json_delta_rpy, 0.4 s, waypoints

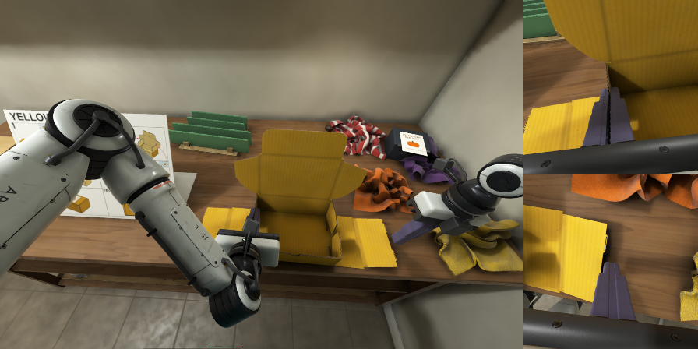R 366 -357 35, 2 18 -98, -9 -98 -18, 0. L 426 18 54, 85 -8 -52, -9 -100 0, 2. Base. Head 0 49. Camera 147 0 535, 66 0 -75, 0 -100 0

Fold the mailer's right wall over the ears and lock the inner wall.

{"right": {"position": {"x": 0.6, "y": -2.5, "z": -7.9}, "rotation": {"roll": 1.3, "pitch": -0.2, "yaw": -0.1}}, "left": {"position": {"x": -0.8, "y": 0.3, "z": -5.6}, "rotation": {"roll": 0.2, "pitch": 0.9, "yaw": 0.0}, "grip": 0.00}, "base": {"forward": -0.1, "left": 0.1, "turn_left": 0.0}, "head": {"pan": 0.1, "tilt": -0.1}}
